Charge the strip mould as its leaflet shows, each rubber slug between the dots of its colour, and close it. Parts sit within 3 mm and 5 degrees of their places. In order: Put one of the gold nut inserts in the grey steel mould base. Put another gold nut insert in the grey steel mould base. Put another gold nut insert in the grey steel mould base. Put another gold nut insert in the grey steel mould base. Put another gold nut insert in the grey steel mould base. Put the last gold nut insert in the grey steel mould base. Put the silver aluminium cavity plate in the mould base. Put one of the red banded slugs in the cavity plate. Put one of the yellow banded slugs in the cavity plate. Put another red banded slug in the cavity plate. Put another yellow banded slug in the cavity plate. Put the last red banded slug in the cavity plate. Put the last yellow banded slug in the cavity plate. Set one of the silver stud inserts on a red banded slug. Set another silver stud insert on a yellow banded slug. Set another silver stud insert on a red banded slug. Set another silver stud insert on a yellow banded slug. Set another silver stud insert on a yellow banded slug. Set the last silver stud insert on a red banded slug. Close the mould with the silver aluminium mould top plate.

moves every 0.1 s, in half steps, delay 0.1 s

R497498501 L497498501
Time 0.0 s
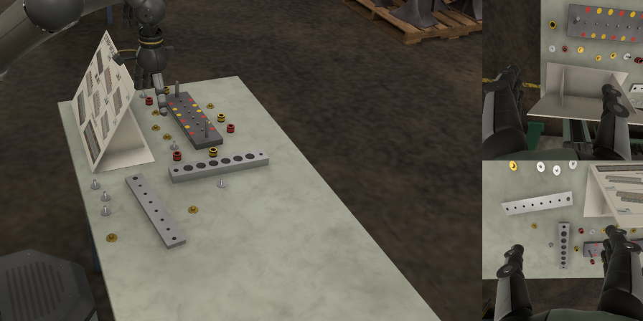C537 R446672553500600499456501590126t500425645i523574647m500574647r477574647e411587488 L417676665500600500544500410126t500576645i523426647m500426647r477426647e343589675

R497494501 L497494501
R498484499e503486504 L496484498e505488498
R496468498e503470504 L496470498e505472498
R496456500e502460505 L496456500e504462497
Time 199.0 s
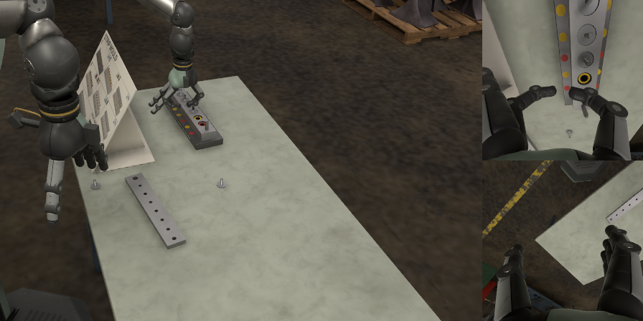C537 R430642423500600499519501598126t500425645i523574647m500574647r477574647e364557392 L458721620501600500596500528017t500518629i523398630m500483631r477398630e397615643

L487480391
L485482392i500498498
L487480393
L486480395e551498459
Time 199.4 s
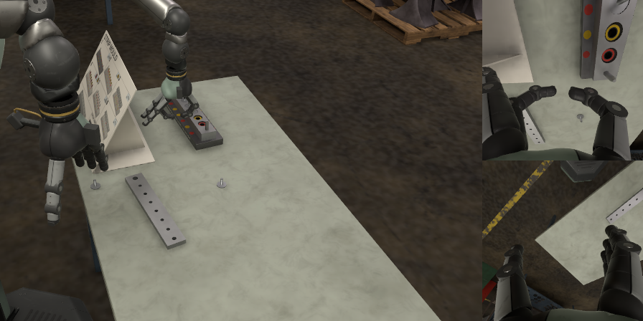C537 R430642424500600499519501598126t500425645i523574647m500574647r477574647e364557392 L455718599501600500596499528017t500518629i523399631m500483631r477398630e404614638

L486480395i500497497e555496452
L485480392e560496443
L484482394499500502500
L473484397
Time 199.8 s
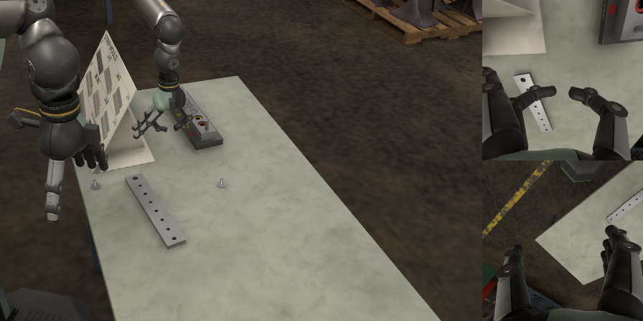C537 R430642423500600499519501598126t500425645i523574647m500574647r477574647e364557392 L452713573501600500596499528017t500518629i523399631m500483631r477398629e415613628

Re505498503 L461488398e551486434
L443500411e544488439
L426508427e533500450
L409520454e517518473
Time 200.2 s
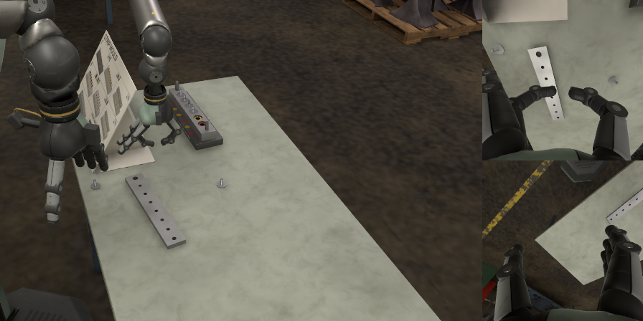C537 R430642423500600499519501598126t500425645i523574647m500574647r477574647e363557392 L444712551500600500596500528017t500518629i523399631m500483631r477398629e425611615

L400526479
L399530498
L395536510
L400536513
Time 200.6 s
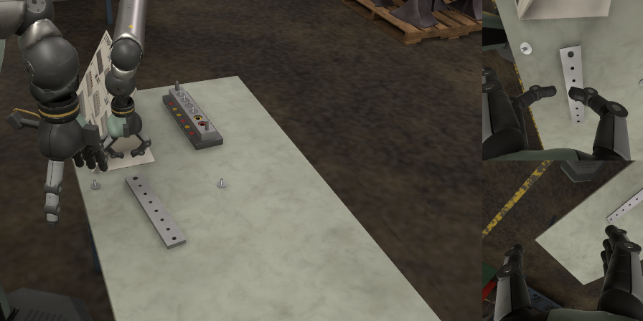C537 R430642423500600500519501598126t500425645i523574647m500574647r477574647e363557392 L423717545500600500596500528017t500518629i523399631m500483631r477398629e427617612

L403538512
L424540507
L449544502e499534486
L471540498
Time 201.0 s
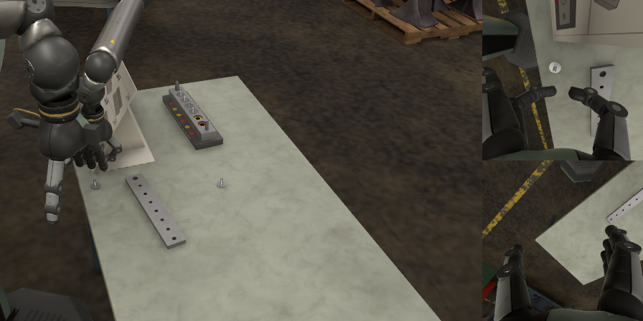C537 R430642423500600499519501598126t500425645i523574647m500574647r477574647e363557392 L405725547500600500596500528017t500518629i523399631m500483631r477398629e426626611

L488530496
L497522496
L499514497e494518503
Le494514503
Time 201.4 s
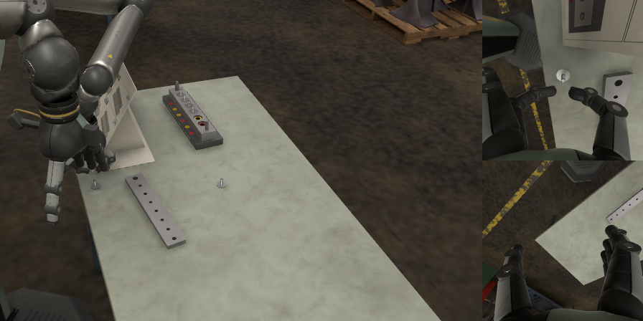C537 R430642423500600500519501598126t500425645i523574647m500574647r477574647e364557392 L400733547500600500596501528017t500518629i523399631m500483631r477398629e426631609

hold
L499498502
hold
L500502500
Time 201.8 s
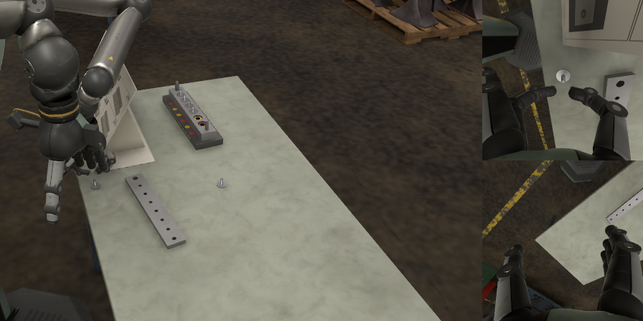C537 R430642423500600500519501598126t500425645i523574647m500574647r477574647e363557392 L400734546500600500596501528017t500518629i523399631m500483631r477398629e425633610

L500520500
L497536501501500498500
L497542501
L500538500
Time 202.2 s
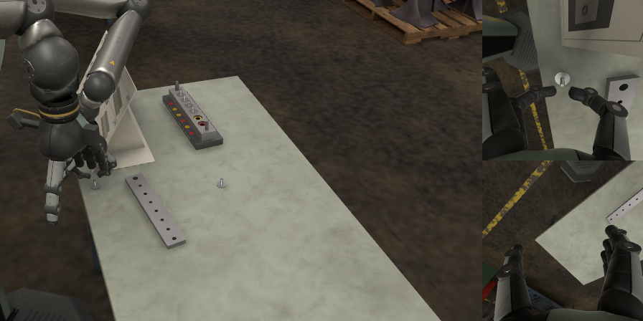C537 R430642423500600500519501598126t500425645i523574647m500574647r477574647e364557392 L401738546500600500596500528017t500518629i523399631m500483631r477398629e424636609

L497530501
L497518501
L497508501
hold
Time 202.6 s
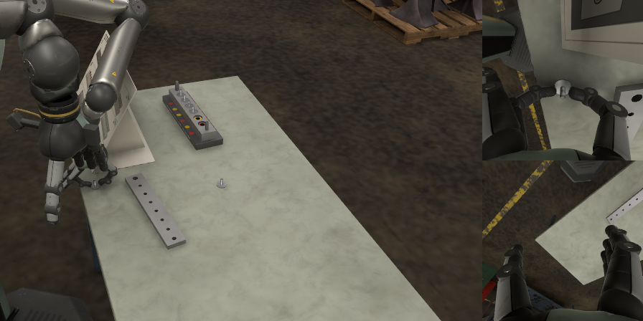C537 R430642423500600499519501598126t500425645i523574647m500574647r477574647e363557392 L401745546500600500596500528017t500518629i523399631m500483631r477398629e423639609

hold
Lt500497500i500498498m500503500
Lt500495500m500505500
hold
Lt500496500m500505500
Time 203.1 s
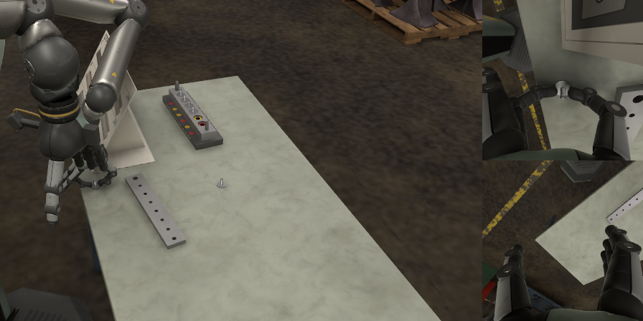C537 R430642423500600500519501598126t500425645i523574647m500574647r477574647e364557392 L401745546500600500596500528015t500517629i523400631m500485630r477398629e423640609

Lt500497500m500505500
Lt500497500m500505500
Lt500501500m500501500
Lt500499499i500499499m500503498r500501501
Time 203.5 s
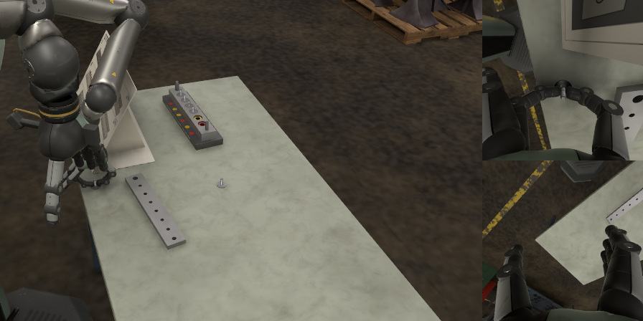C537 R430642423500600500519501598126t500425645i523574647m500574647r477574647e364557392 L400745546500600500596500528005t500513629i523400632m500491631r477398629e423640609

Lt500498498i500502502m500504497r500505504
Lt500497498i500505504m500505497r500506505
Li500505504r500506505
Li500505503m500504498r500506505
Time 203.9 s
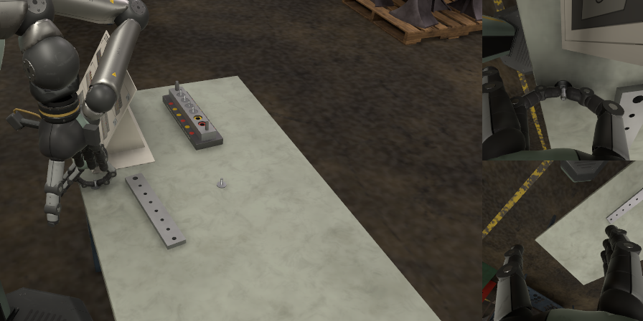C537 R430642423500600500519501598126t500425645i523574647m500574647r477574647e364557392 L401745546500600500596500528004t500513628i523404635m500491630r477402633e423640609

Li500504503r500506505
Li500504503
Li500505503r500502501
Li500502501
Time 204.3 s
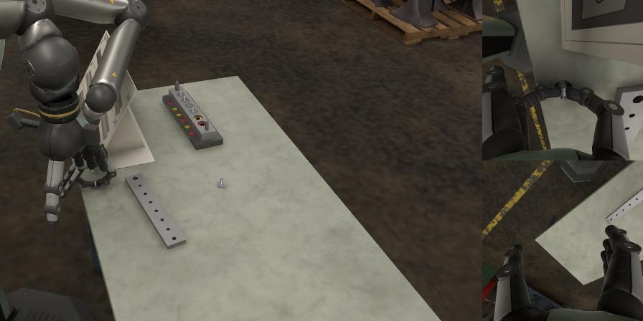C537 R430642423500600499519501598126t500425645i523574647m500574647r477574647e364557392 L401745546500600500596500528004t500513628i523409638m500491630r477408638e423640609

Li500501500r500501501
L499500502i500503501r500504502
hold
Li500505503r500502501
Li500504502r500503502
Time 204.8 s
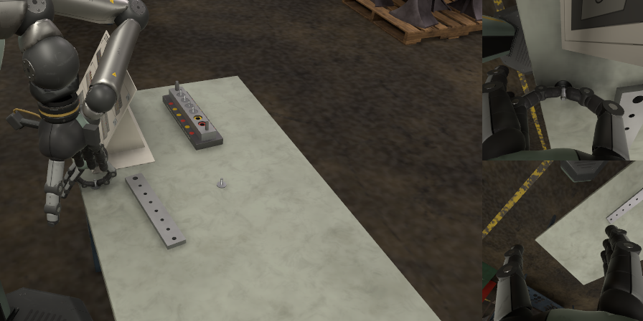C537 R430642423500600500519501598126t500425645i523574647m500574647r477574647e364557392 L401745546500600500596500528004t500512628i523414641m500491630r477413641e423640609

L499500502
L499498502
L498490504
L499476502
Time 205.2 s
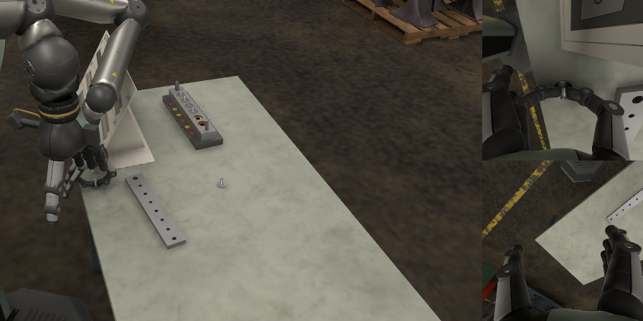C537 R430642423500600500519501598126t500425645i523574647m500574647r477574647e364557392 L401745547500600500596500528004t500512628i523418643m500491630r477415642e423640609

L507454499
L520436497
L543430491
L568434486e519442494
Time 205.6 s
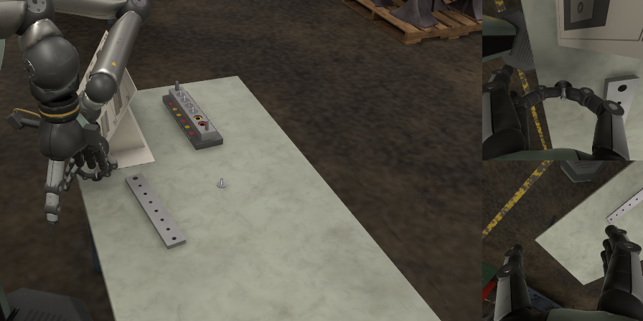C537 R430642423500600499519501598126t500425645i523574647m500574647r477574647e364557392 L403736547500600500596500528004t500512628i523418643m500491630r477416643e424634610

L586442482e519442490
L592450481
L592454485
L591458499
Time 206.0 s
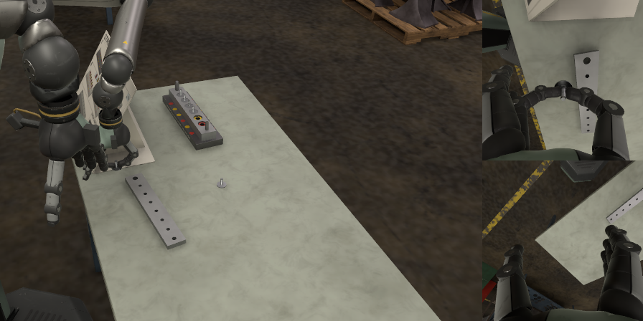C537 R430642423500600499519501598126t500425645i523574647m500574647r477574647e364557392 L418725543500600500596500528004t500512628i523418643m500491630r477416643e428623609

L587466524
L577478555
L560492579
L543504593
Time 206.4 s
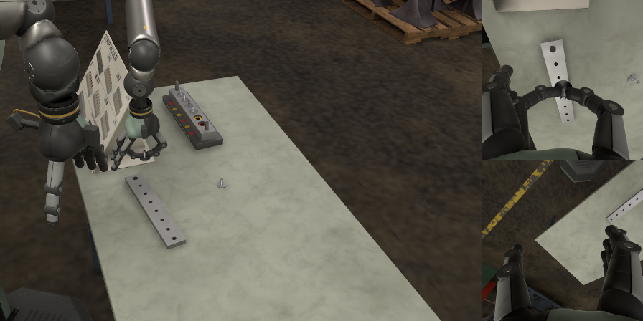C537 R430642423500600500519500598126t500425645i523574647m500574647r477574647e363557392 L440717548500600500596500528004t500512628i523418643m500491630r477416643e426617613

L535508600e458490557
L533510599e459488551
L532510601
L532510598
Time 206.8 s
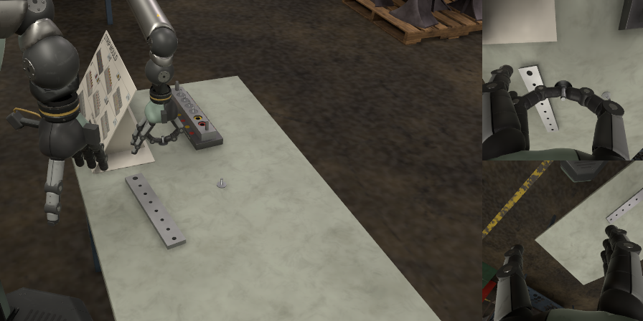C537 R430642424500600499519501598126t500425645i523574647m500574647r477574647e363557392 L449718569500600500596500528004t500512628i523418643m500491630r477416643e417615626

L533508599
L533508599
L532510598
L532510598
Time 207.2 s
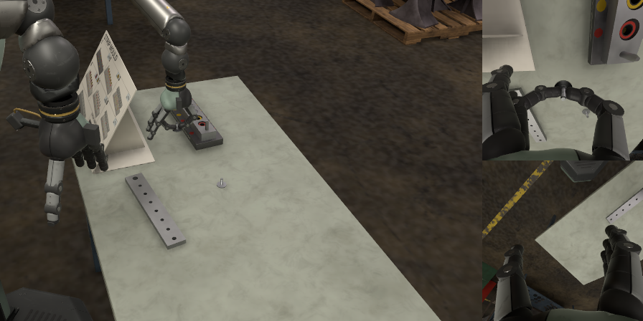C537 R430642423500600499519501598126t500425645i523574647m500574647r477574647e363557392 L457721591500600500596500528004t500512628i523418643m500491630r477416643e408615634

L533508599
L533508597501500498500e498500504
L528508587e505500498
L526508579e507504495
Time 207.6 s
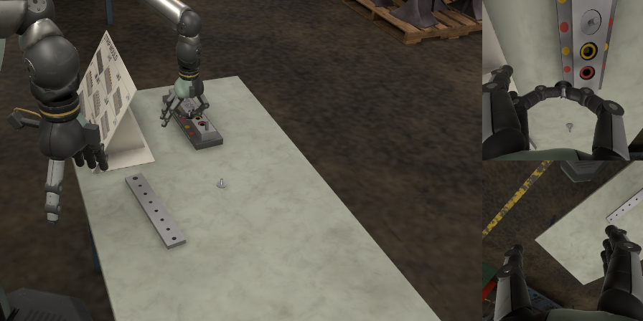C537 R430642424500600499519501598126t500425645i523574647m500574647r477574647e363557392 L464724612500600500596500528004t500512628i523418643m500491630r477416643e405615637

L517516557e512508490
L509524530
L502524510
L499518502
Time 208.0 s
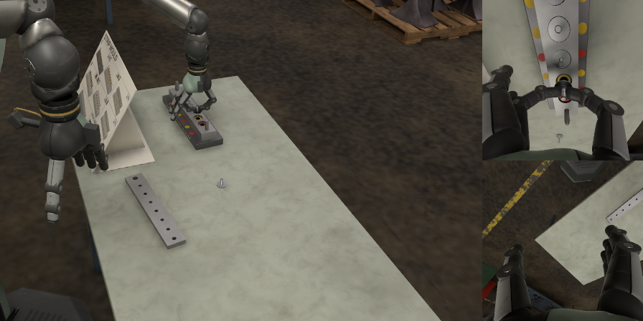C537 R430642424500600499519501598126t500425645i523574647m500574647r477574647e363557392 L469727625500600500596500528004t500512628i523418643m500491630r477416643e406616636

L496508498
hold
hold
hold
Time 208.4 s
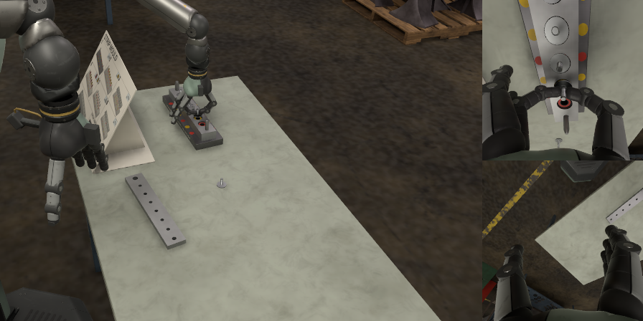C537 R430642424500600499519501598126t500425645i523574647m500574647r477574647e363557392 L469730626500600500596500528004t500512628i523418643m500491630r477416643e407618635

hold
hold
L497496496
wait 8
L499502497
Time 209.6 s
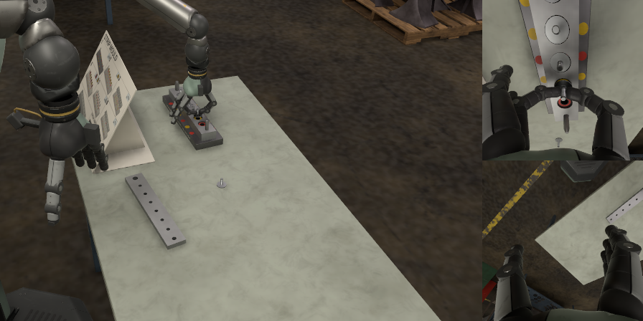C537 R430642424500600499519501598126t500425645i523574647m500574647r477574647e363557392 L469730626500600500596500528004t500512628i523418643m500491630r477416643e407617635

L499506497
L497510496
L497510496
L496506498
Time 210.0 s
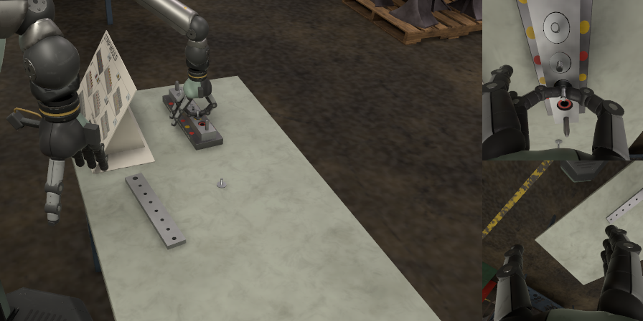C537 R430642424500600499519501598126t500425645i523574647m500574647r477574647e363557392 L469732625500600500596500528004t500512628i523418643m500491630r477416643e408618635

hold
hold
hold
L498496499t500498500
Lt500499500m500501500
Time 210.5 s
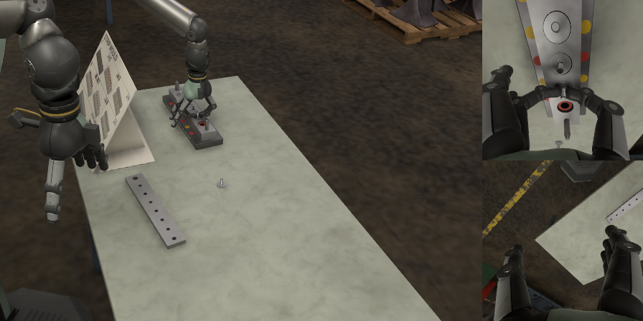C537 R430642424500600499519501598126t500425645i523574647m500574647r477574647e363557392 L469733625500600500596500528004t500512628i523418643m500491630r477416643e408619634

L498496499t500501500m500499500
hold
Lt500501499m500499499
Lt500502499
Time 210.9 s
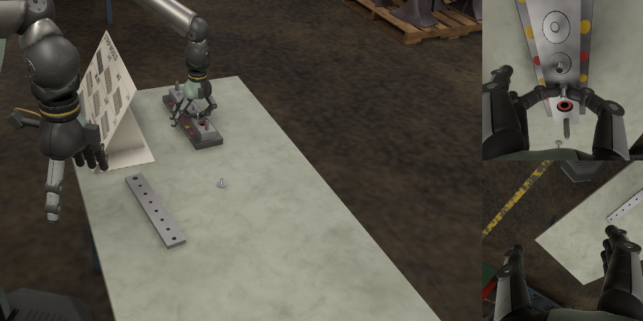C537 R430642424500600499519501598126t500425645i523574647m500574647r477574647e363557392 L469733625500600500596500528006t500514629i523418643m500490630r477416643e408619634

Lt500504500m500497500
L498494499t500505500m500496500
L496480498t500503500i500494497m500495500r500495497
L498464495t500501500i500488493m500496500r500489493
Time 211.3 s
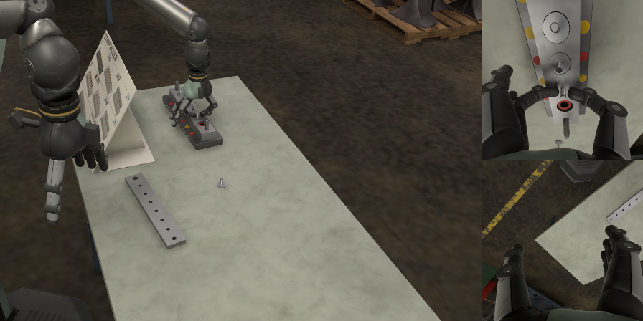C537 R430642424500600499519501598126t500425645i523574647m500574647r477574647e363557392 L469732625500600500596500528013t500517628i523418643m500487630r477416642e408618634

L508456472t500500501i500487492m500498501r500489492
L521454448i500488492m500499501r500491493
L531460424i500491493r500492493
L538466407i500494495r500493494
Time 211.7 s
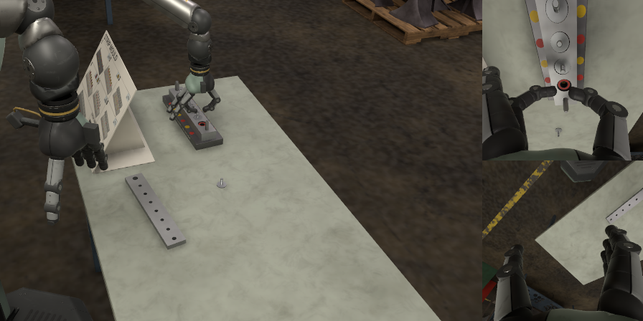C537 R430642424500600499519501598126t500425645i523574647m500574647r477574647e363557392 L471724620501600500596499528017t500518629i523404635m500484630r477405635e408616634

L539478401
L536490399i500496496e559496436
L531500394499500502500e558506429
L528508397e556514425
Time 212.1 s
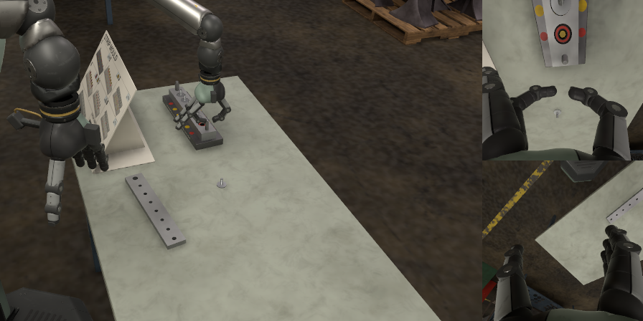C537 R430642423500600499519501598126t500425645i523574647m500574647r477574647e364557392 L480720599500600500596500528017t500518629i523401632m500484631r477398630e419614624

L524520399
L525526398
L524532399
L523530401
